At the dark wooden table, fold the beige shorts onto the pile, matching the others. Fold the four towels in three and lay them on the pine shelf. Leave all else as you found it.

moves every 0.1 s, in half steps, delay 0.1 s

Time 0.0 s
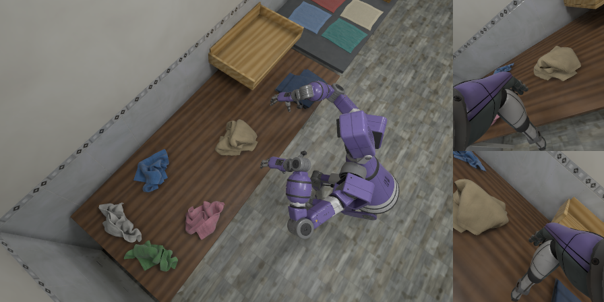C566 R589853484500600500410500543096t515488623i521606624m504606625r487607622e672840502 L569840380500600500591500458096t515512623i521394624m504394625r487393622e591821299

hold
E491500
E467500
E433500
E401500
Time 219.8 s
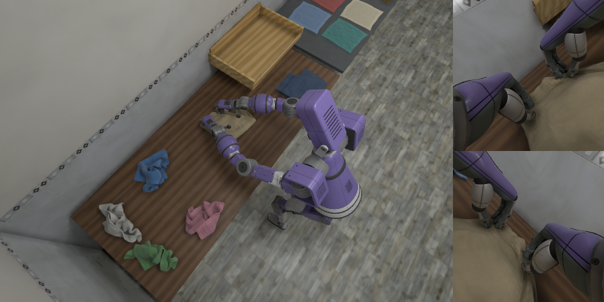C566 R494887497472596509409470530006t515536624i521557625m504558625r488558621e598828466 L476888474484595526550530419006t515464625i521443626m504443625r487442622e533836379

hold
Lt500500499
hold
hold
R503480503499500496500t500497500i500503500m500503500r500503500 L499480496497500500500t500503500i500497500m500497500r500497500
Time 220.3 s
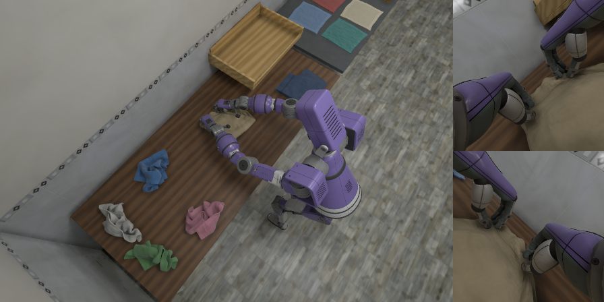C566 R493887497470595509410469530007t515536624i521557625m504558625r488558621e598828465 L475887474484595526550531419006t515464624i521443626m504443625r487442622e534835381

R508458504499500493500t500492500i500509500m500508500r500509500 L498458491496500498500t500510500i500492500m500491500r500491500
R511448504498500494500t500487500i500514500m500513500r500509500 L498448491495500497500t500515500i500487500m500488500r501492499
R515452503498500494500t500483500i500517500m500513500r500512500e522470536 L503452487493500495500t500517500i500483500m500487500r501489500
R543468499497502493500t500485500i500514500m500514500r500514500 L513466469493498495500t500514500i500485500m500486500r500486500e477498452
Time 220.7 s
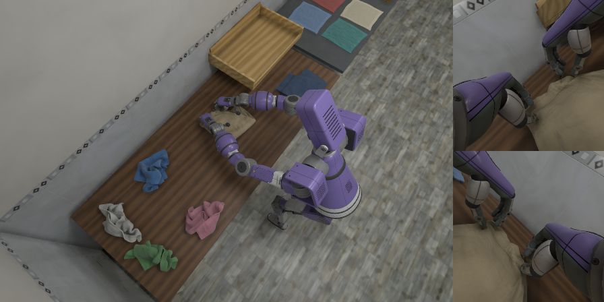C566 R495879498474596508409473530026t515526625i521568625m504568625r488566621e602823472 L475879472486596523551527418027t515475624i521433626m504433625r488434621e530833376

R575482494495506491500 L527482445493494495500t500508500
R591490491495506491500r500508500 L535492435492494493500r500492500
R589488490495506491500r500503500 L534490437492494493500r500497500
R591492491495506491500 L534492437492494493500
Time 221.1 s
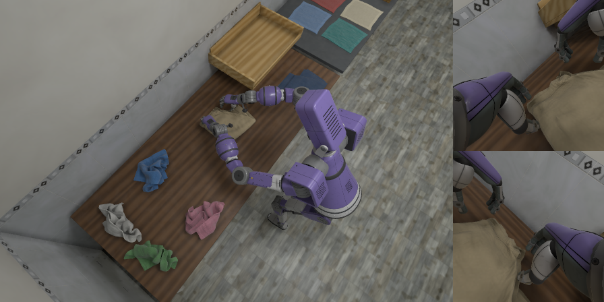C566 R511874497480598507408479534050t515514625i521579625m504579625r488579621e619822485 L481875461488598517555521419050t515486624i521421626m504421625r488421622e526837361

R592492490496506488500 L534492434491494492500
R591492491496506488500 L535490435491494492500
R588492491495506491500e571484525 L534490437492494493500
R591492491495506491500 L534492437492494493500
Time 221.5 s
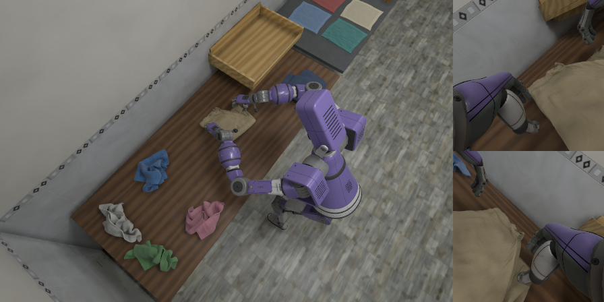C566 R529873495487599505409486539050t515514625i521579625m504579625r488580621e632821490 L488873448492599511559514421050t515486624i521420626m504421625r488421622e525838351

R591490491494506489500 L535492435491494492500e494492445
R589492490494506489500 L534490437491494492500
R588492491494506489500 L534490437492494493500
R591492491494506489500 L534492437492494493500
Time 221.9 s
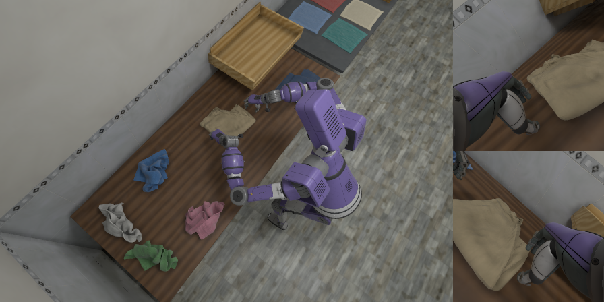C566 R549871493493600503410493543050t515514625i521579625m504579625r488580621e648817494 L495871433496600505564507423050t515486624i521420626m504421625r488420622e524837338

R583490492497506490500 L531492439492494493500
R550494495 L520494464493496495500
R517500499 L506498488
hold
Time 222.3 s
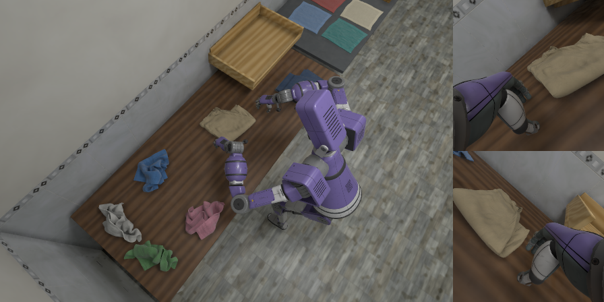C566 R566869491499600501412499547050t515514625i521579625m504579625r488580621e662814494 L502869421499600500567500426050t515486624i521420626m504421625r488420622e524836329

hold
hold
hold
R479512484503506503500 L510512528504502502500
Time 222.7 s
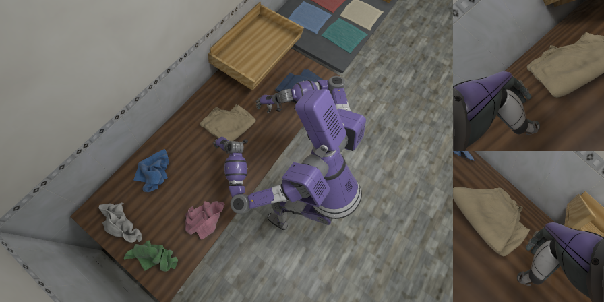C566 R566869491500600500412500547050t515514625i521579625m504579625r488580621e662814494 L502869421500600500567500426050t515486624i521420626m504421625r488420622e524836329

R456526468503512507500e449524497 L520524556507502505500
R447532460503514507500 L521528568507502505500
R446530462505516506500 L523526569508504507500
R450530461506516508500 L524526565506504508500
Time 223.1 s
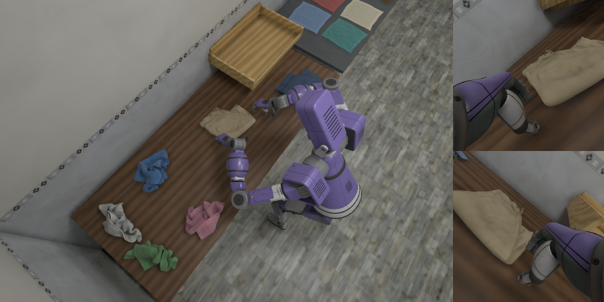C566 R558873486496600502415495553050t515514625i521579625m504579625r488580621e653819494 L505873431498600503566504425050t515486624i521420626m504421625r488420622e526840337

R453530464505514509500 L523528561508502507500
R472528479502508506500 L512526537505502503500
R491524492 L504528512e505506506
R499524498 L504528502
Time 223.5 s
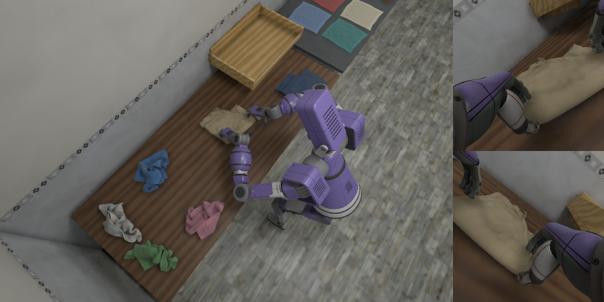C566 R548880479492599506422490561050t515514625i521579625m504579625r488580621e642827490 L509879443493599508564510424050t515486624i521420626m504421625r488420622e529845346

R500524500 L501528502
R501524502 L501526502
R500524500e497504497 L501526502
R500524500 L501528502
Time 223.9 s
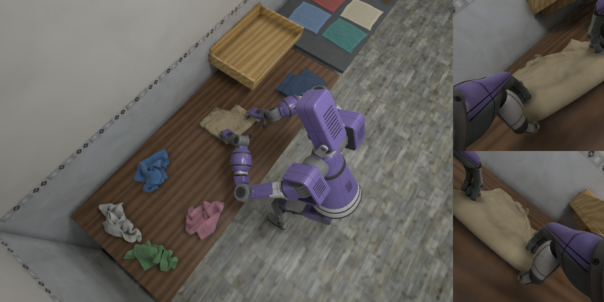C566 R548886479492599506422490561050t515514625i521579625m504579625r488580621e642829489 L509886444493599508564510424050t515486624i521420626m504421625r488420622e531847346

R500522500 L501526502
R502514499 L500516500
L500506500
R500502500
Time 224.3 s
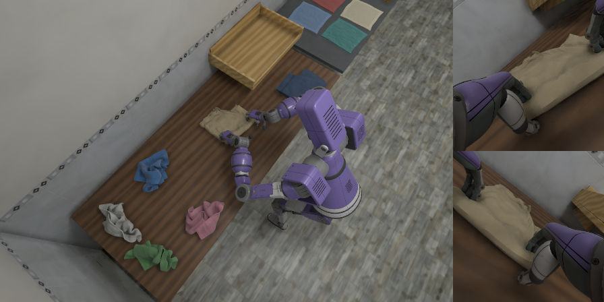C566 R548889478491599506422489561050t515514625i521579625m504579625r488580621e642830488 L509889444493599508564511424050t515486624i521421625m504421625r488420622e532848346

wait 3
Rm500500501
hold
Rt500506500i500495500m500495500r500495500 Lt500494500i500505500m500505500r500505500
Rm500494500
R498502501499500498500r500495500 Li500505500m500505500r500505500
Rt500504500i500495500m500494500r500495500 L500504500497500500500t500496500i500505500m500505500r500505500
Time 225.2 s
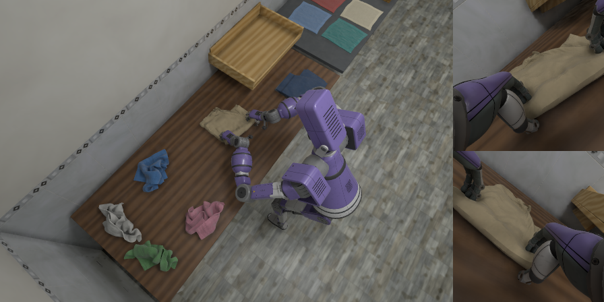C566 R548890478491599506422489561044t515518625i521576625m504577626r488576621e642831488 L509889444493599509564511424043t515482624i521423626m504424625r488424622e532848346

Rt500504500m500494500r500495500 L500504500496500498500t500497500i500506500m500505500r500505500
R502502499499500498500t500504500i500495500m500494500r500495500 Lt500497500m500505500r500505500
Rt500505500i500495500m500494499r500495500 L502504499t500497500i500506500m500505500r500505500
R500504500t500505500i500495500m500494499r500495500 Lt500497500i500506500m500505500r500505500
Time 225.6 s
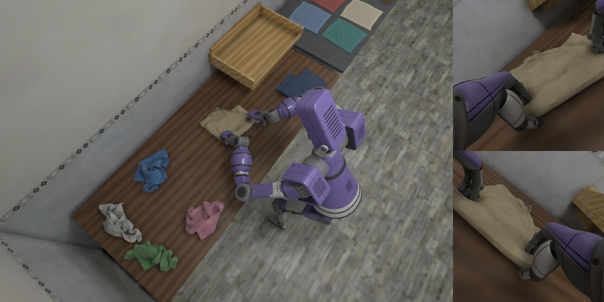C566 R548889479492599506421490561035t515522625i521572625m504572626r488570621e641830488 L509889445493599508564510424035t515478624i521426626m504430625r488430622e532848347

R500504500499500498500t500505500i500495500m500494500r500495500 Lt500496500i500507499m500506499r500505500
Rt500505500i500495500m500495500r500495500 L502506499497500497500t500496500i500508499m500506499r500505500
Rt500505500i500494500m500494500r500495500 Lt500496500m500506499r500505500
R503504500499500496500t500505500i500494500m500493500r500495500 Lt500495500i500506500m500505500r500505500
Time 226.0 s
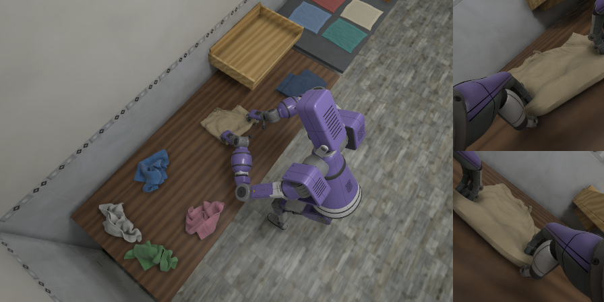C566 R548889479492600506421490561025t515527625i521568626m504567626r488564621e641830488 L509889444494600507564510424028t515476624i521430626m504435625r488436622e532848347

Rt500506499i500493499m500493499r500495500 Lt500495500i500501500m500505500r500506500
R501506502t500507499i500492499m500493499r500495500 Lt500494500m500505500r500506500
Rm500498498r500495500 L502508499496500498500t500494499m500506499r500506500
Rt500502499i500493499m500499499r500495500 Lt500493500m500507499r500506500
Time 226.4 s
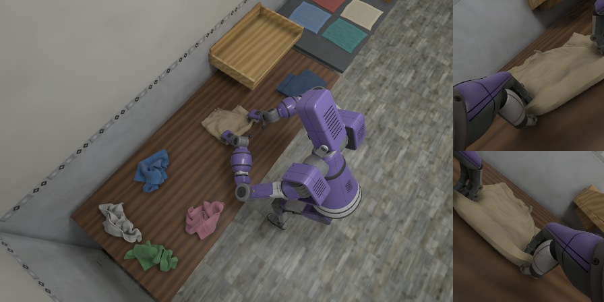C566 R548889479494600505421492561018t515530625i521563626m504563626r488558622e641830488 L509889444494600507564509424023t515473625i521432626m504438626r488442622e532848347

Rt500507498i500495499m500496499r500498500 Lt501493500m500503499r500506499
R501506502497502497500t501519494i499489496m500493498 Lt501494500r500506499
Rt503530488i499483493m500490496 Lt501492498i500505499m500505498r500497500
R503508500499500498500t503531487i499481493m501490496 Lt502481493i500512497m500510496r500495500
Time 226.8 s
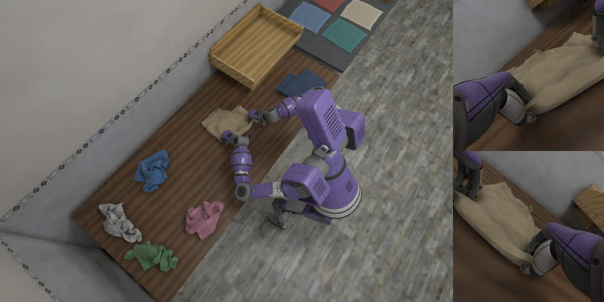C566 R548889479494600505421492561014t515533624i521561626m504561625r488554622e640830488 L509889444495600506564508424018t514469625i521432626m504439627r487449622e531848347

Ri499483493 Lt504472488i500518495m501513495
Lt504471487i500517495m501512495
Rm500491497 Lt504475488
R501508502i498482493r500499500 Li499514495m501512495
